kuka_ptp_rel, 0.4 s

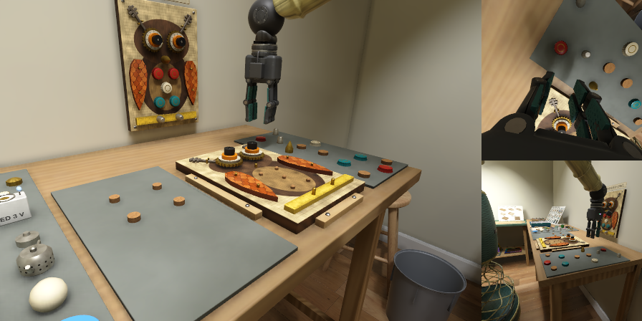R joints 141 32 24 93 -45 -63 93, 792 -330 875, 0 0 -100, -93 -36 0, 39. Torso joints 425. Camera 288 202 1008, 69 -64 -34, -67 -74 3

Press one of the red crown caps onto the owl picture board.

PTP_REL {A1 -5.02, A2 3.87, A3 4.73, A4 -6.24, A5 -4.40, A6 -4.15, A7 -27.73}
